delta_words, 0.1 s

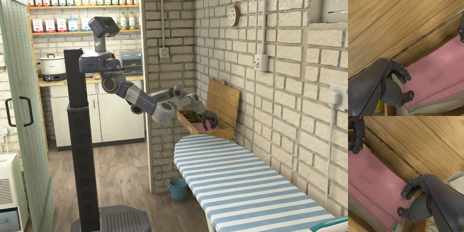R 195 605 1923, 6 99 10, 91 -9 40, 25, tips 15 27 125, 24 66 125, 6 66 125, -10 40 66, -22 39 59. L 151 601 2103, 11 99 -6, -97 9 -24, 23, tips 15 -28 124, 23 -66 126, 6 -66 125, -10 -40 66, -21 -39 60. Base. Camera 651, -1 26 96, 100 3 0

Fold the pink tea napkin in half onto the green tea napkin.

R right 5 up 11 away 7 cw 2 tipright 1 close 1t500501500i500500500r500500500l500500500 L left 2 up 12 tipaway 0 open 1t499501500i501500501m500500500r500500500l500500500 B500500500
